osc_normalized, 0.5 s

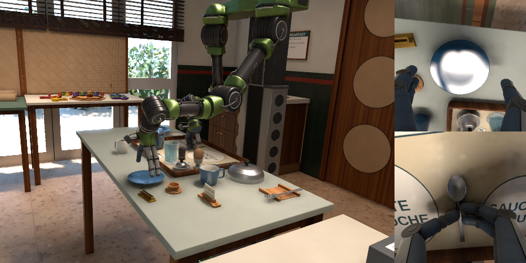R 293 -36 9, 0 -1 -100, 0 -100 1, 1, tips 0 -9 129, 12 9 131, -12 9 131. L 662 258 55, 0 0 -100, 0 -100 0, 126, tips 0 84 140, 12 -83 141, -12 -83 141. Base. Camera 1058 1276 448, -50 -84 -23, -86 50 5

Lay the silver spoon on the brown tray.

[0.000, 0.000, 0.000, 0.000, 0.000, 0.000, 0.74, 0.000, -0.078, 0.008, 0.000, 0.061, 0.006, 0.000, 0.061, 0.006, 0.000, 0.000, 0.000, 0.000, 0.000, 0.000, -1.00, 0.000, 0.000, 0.000, 0.000, 0.000, 0.000, 0.000, 0.000, 0.000, 0.000, 0.000, 0.000]
